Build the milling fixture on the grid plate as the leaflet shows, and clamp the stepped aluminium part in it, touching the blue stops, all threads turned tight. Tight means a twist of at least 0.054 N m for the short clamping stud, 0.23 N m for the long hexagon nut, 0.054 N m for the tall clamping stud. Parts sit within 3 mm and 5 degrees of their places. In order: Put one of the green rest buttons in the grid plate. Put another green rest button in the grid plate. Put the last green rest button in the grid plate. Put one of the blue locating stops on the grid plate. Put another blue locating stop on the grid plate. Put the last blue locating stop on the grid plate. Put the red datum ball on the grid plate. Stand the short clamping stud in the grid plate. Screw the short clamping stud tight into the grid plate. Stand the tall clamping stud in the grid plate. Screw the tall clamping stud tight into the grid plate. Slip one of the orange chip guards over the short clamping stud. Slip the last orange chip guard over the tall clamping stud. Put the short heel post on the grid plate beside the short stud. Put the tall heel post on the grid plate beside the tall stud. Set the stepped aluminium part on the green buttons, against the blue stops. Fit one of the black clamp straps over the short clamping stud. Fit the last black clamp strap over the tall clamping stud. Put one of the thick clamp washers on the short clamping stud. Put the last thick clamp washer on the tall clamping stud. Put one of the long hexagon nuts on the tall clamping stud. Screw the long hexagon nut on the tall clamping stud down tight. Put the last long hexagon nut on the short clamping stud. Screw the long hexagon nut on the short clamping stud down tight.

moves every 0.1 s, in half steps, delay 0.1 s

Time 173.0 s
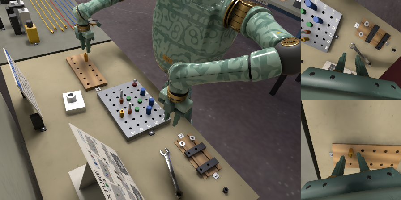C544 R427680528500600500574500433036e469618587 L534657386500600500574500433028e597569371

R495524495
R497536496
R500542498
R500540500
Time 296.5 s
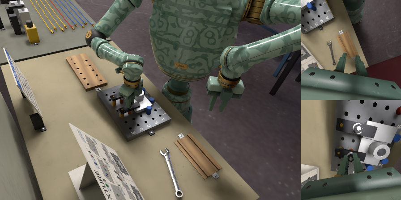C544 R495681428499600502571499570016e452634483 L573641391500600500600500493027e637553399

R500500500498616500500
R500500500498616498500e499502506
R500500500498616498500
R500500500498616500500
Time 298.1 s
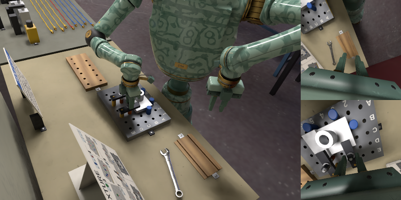C544 R495682428502600501559500419027e451634485 L573641391500600500600500493027e637553399

R500500500500384502500
R498498500500384502500e502500498
R498500502500384502500
R500500502502382502500
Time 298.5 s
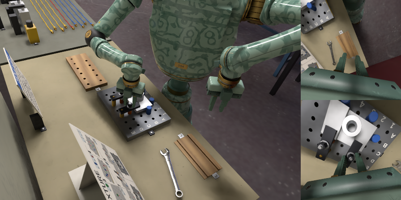C544 R495682428500600501600500494027e451634484 L573641391500600500600500493027e637553399

R500498500502384502500e502502498
R500500500500384500500
R500500500500384500500
R498498500500384502500e500500502
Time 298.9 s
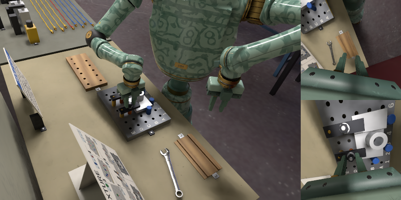C544 R495682428499600501568500574027e451634484 L573641391500600500600500493027e637553399

R500498500500384502500
R502500500500384502500
R500500500500384502500e500502502
R500500500500384500500
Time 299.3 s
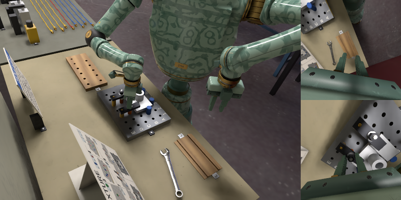C544 R495682427498600500486500599027e451634484 L573641391500600500600500493027e637553399

R500500500500384500500
R500498500500384502500e498498502
R500498502500384502500
R502500502500384502500
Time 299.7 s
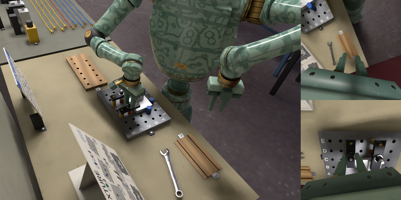C544 R495682427499600498409500542027e450634485 L573641391500600500600500493027e637553399

R500500500500384502500e498500502
R500500500502384500500
R500500502502384500500
R500498502500392500500e496498501
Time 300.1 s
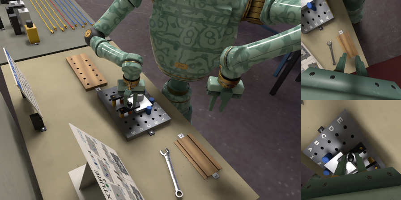C544 R495682427501600498406500467027e450633484 L573641391500600500600500493027e637553399

R500498502500432500500
R500500500500476500481
R500500500
R500500500500498500500
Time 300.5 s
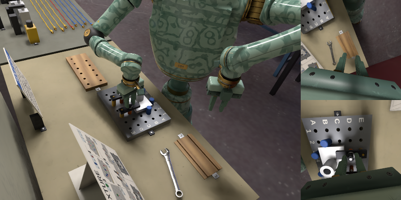C544 R495682428502600499427500432016e449633485 L573641391500600500600500493027e637553399

hold
hold
R500500500498550500500
R500500500498598500500
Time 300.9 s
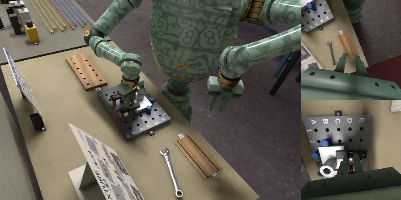C544 R495682428502600499424500435016e449633485 L573641391500600500600500493027e637553399

R500500500500614500500e507506503
R500500500500616500500
R498500500498616498500
R498500500498616498500
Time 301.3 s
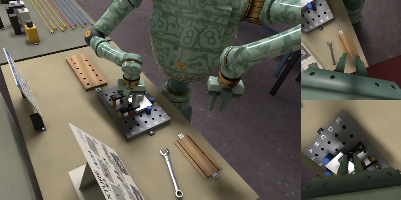C544 R495682428500600498401500515016e450634485 L573641391500600500600500493027e637553399

R498500500500616500500e506506499
R498500500500616500500
R498500500498618500500
R498500500498616500500e504504499
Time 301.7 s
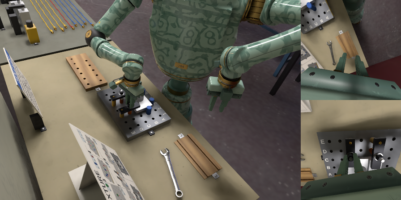C544 R495682428498600499449500586016e451634484 L573641391500600500600500493027e637553399

R498500500500616498500
R498500500498616498500
R498500500498616500500
R498500500498616498500e502502502
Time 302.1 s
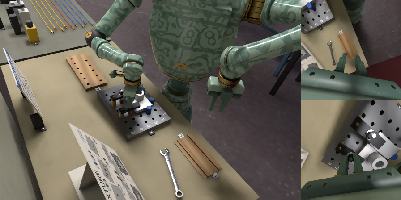C544 R495682428498600501534500594016e451634483 L573641391500600500600500493027e637553399

R498500500498616498500
R498500500498618500500
R500500500498618500500e501502504
R500500500498616498500
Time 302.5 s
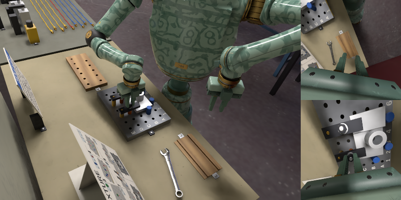C544 R495682428499600502595500533016e452634483 L573641391500600500600500493027e637553399

R500500500498616498500
R500500500498616500500e499504506
R500500500498616500500
R500500500498616498500
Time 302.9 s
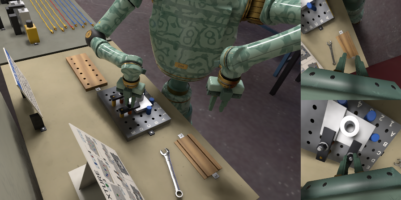C544 R495682428501600502585500448016e451635484 L573641391500600500600500493027e637553399

R500500500498616498500e502504508
R500500500498608500500
R500500500498568500500
R500500500498524500511
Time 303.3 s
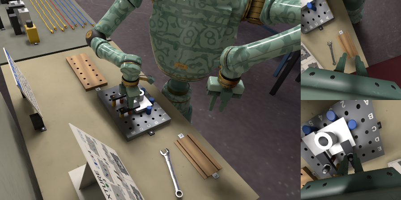C544 R495682428502600501521500402016e451635485 L573641391500600500600500493027e637553399

hold
R500500500500494500500
R500500502500454500500
R500498502500408500500e502500500
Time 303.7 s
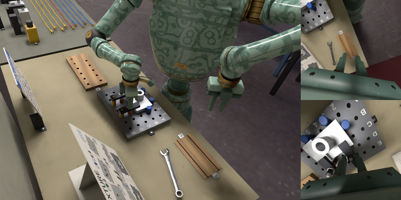C544 R495682428502600501522500402027e451635485 L573641391500600500600500493027e637553399

R500498500500386502500
R500500500500384502500
R500500500500384502500e502502498
R500500500500384500500
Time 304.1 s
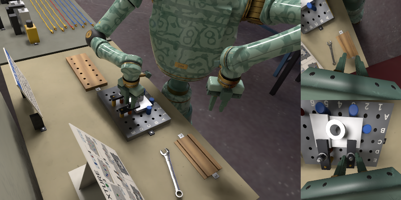C544 R495682428501600501587500451027e452635484 L573641391500600500600500493027e637553399

R500500502502384500500
R498498502500384502500e502500498
R498498500500384502500
R500500500500384502500
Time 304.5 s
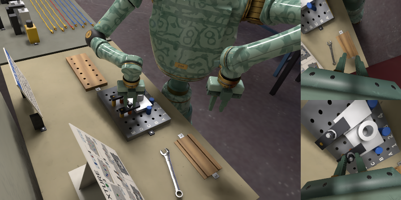C544 R495682428500600501593500537027e451635484 L573641391500600500600500493027e637553399

R500500500500382502500e502502502
R500498500500384502500
R500498500500384502500
R500500500500384500500e498500502
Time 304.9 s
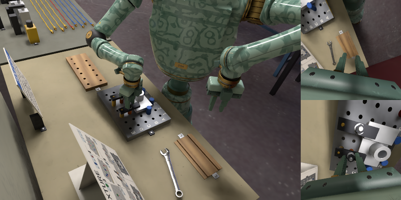C544 R495682428498600500520500598027e451634484 L573641391500600500600500493027e637553399

R500500500502384500500
R500500500500384502500e500502502
R500498500500384502500
R502500502500384502500
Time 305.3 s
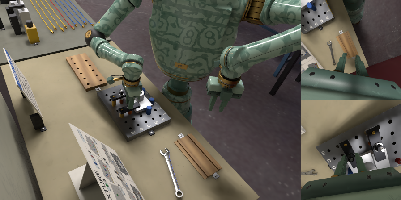C544 R495682427499600499445500584027e451634484 L573641391500600500600500493027e637553399

R500500500500384500500e499498504
R500500500500384500500
R500498502500384502500
R500498502500384502500e498498500
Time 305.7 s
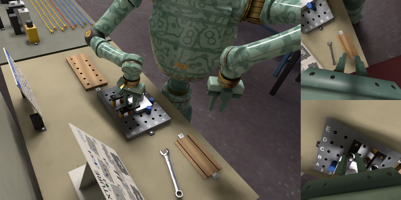C544 R495682427500600498401500511027e450633484 L573641391500600500600500493027e637553399

R500500500500382500500
R502500502502392500500
R500500502500434500500
R500500500500476500480
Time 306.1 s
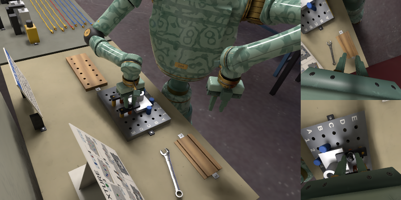C544 R495682428501600499424500436027e449633484 L573641391500600500600500493027e637553399

R500498500500494500500
R500498500500498500500
hold
hold
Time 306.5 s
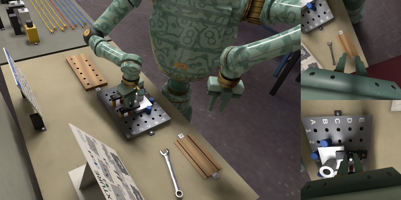C544 R495682428502600499427500431016e449632484 L573641391500600500600500493027e637553399

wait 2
R500498500498548500500e505508503
R500498500498598500500
R500498500498614500500
R500498498498616500500e506504501
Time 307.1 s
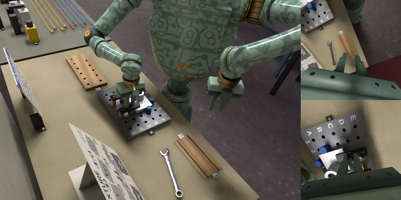C544 R495682428500600498402500482016e450633484 L573641391500600500600500493027e637553399

R498498498498616498500
R498498500498616498500
R498498500498618500500
R498498500498616500500e506506499
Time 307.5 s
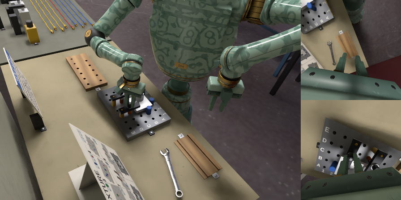C544 R495682428499600499424500565016e450634484 L573641391500600500600500493027e637553399

R498498500498616500500
R498498500498616500500
R498498500498616500500e504502499
R498498500498616500500
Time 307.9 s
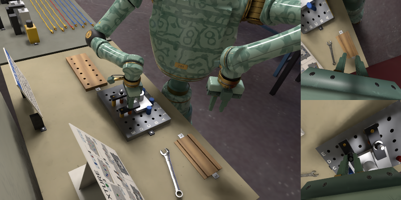C544 R495682428498600500491500600016e452635484 L573641391500600500600500493027e637553399

R498498500498618500500
R498498500498618500500e500502502
R498498500498616500500
R498498500498616500500
